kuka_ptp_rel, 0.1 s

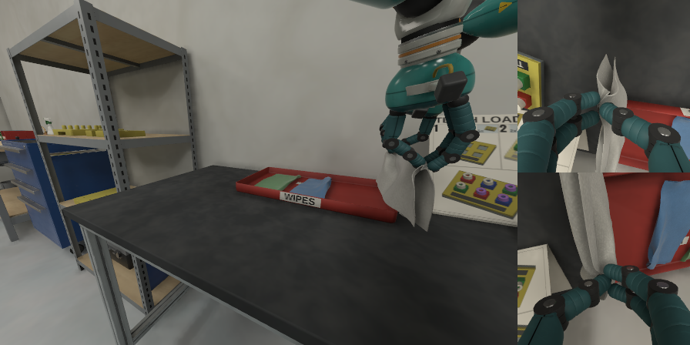R joints 98 59 -83 67 -92 67 149, 676 -306 184, 43 -4 -90, 43 89 17, 0, tips 0 -1 143, 12 8 147, -12 11 145. L joints 113 2 -76 43 -80 73 131, 502 -234 180, 14 -28 -95, 41 89 -20, 0, tips 0 4 142, 12 -12 146, -12 -12 146. Torso joints 480. Base. Head 5 15. Camera 201 8 234, 96 8 -26, 9 -100 0

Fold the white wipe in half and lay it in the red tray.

R: PTP_REL {A1 -0.23, A2 -0.68, A3 0.06, A4 -1.48, A5 0.32, A6 -0.09, A7 -0.93}
L: PTP_REL {A1 -0.01, A2 -1.12, A3 0.15, A4 -2.51, A5 0.26, A6 0.28, A7 -1.47}
SET_base({forward 7.6, left -4.3, turn_left 0.21})
